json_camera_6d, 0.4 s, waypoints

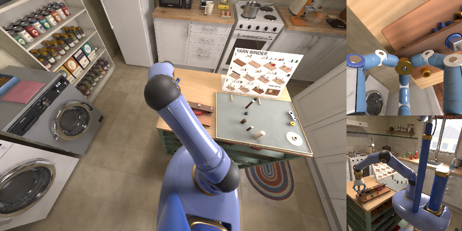R -31 -111 798, 0 49 87, 27 84 -47, 23, tips 0 -19 131, 16 10 131, -17 10 132. Base. Camera 711, 0 -50 -87
{"arm": {"position": [-0.031, -0.111, 0.798], "rotation": [0.963, -0.235, 0.134, 0.270, 0.838, -0.475], "gripper": 0.023, "thumb": [0.000, -0.019, 0.131], "index": [0.016, 0.010, 0.131], "middle": [-0.017, 0.010, 0.132]}, "base": [0.000, 0.000, 0.000]}

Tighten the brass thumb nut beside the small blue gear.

{"arm": {"position": [-0.031, -0.111, 0.798], "rotation": [0.962, -0.237, 0.133, 0.272, 0.837, -0.475], "gripper": 0.035, "thumb": [0.000, -0.026, 0.131], "index": [0.022, 0.013, 0.131], "middle": [-0.023, 0.013, 0.132]}, "base": [0.000, 0.000, 0.000]}
